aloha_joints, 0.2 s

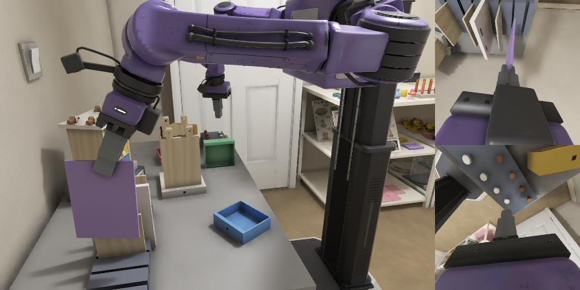R joints 105 45 55 125 62 88 -11, 365 -178 118, -8 -15 -98, 88 -48 0, 0. L joints 70 66 116 76 56 80 -23, 636 479 232, 46 -4 -89, 13 99 3, 4. Torso joints 792. Base. Camera 520 936 428, -12 -92 -36, -99 14 -3
[1.225, 1.160, 2.020, 1.328, 0.981, 1.401, -0.398, 0.04, 1.838, 0.786, 0.967, 2.179, 1.089, 1.543, -0.187, 0.00, 0.792, 0.000, 0.000, 0.000]

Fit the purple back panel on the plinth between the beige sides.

[1.343, 1.156, 2.012, 1.375, 1.003, 1.506, -0.606, 0.00, 1.838, 0.787, 0.967, 2.180, 1.088, 1.542, -0.187, 0.00, 0.791, 0.000, 0.000, 0.000]
